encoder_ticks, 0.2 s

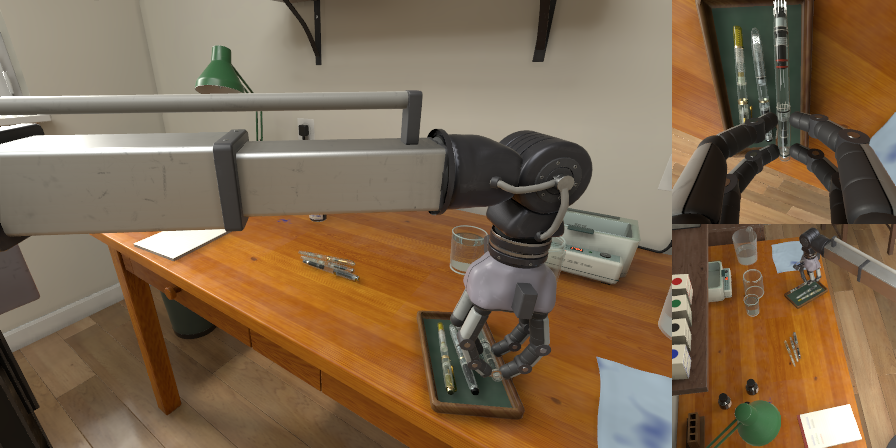R joints -40 182 166 0 -90 10, 688 528 51, 0 0 -100, 87 49 0, 10, tips 18 -13 146, 18 13 146, -18 13 146, -18 -12 146. Torso joints 717. Camera 727 137 392, -54 74 -41, 81 59 -1
1597,182,166,2048,1022,2163,10,18,-13,146,18,13,146,-18,13,146,-18,-12,146,717

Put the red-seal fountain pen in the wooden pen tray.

1597,182,166,2047,1022,2163,1,18,-8,145,18,7,144,-18,5,143,-18,-5,143,701
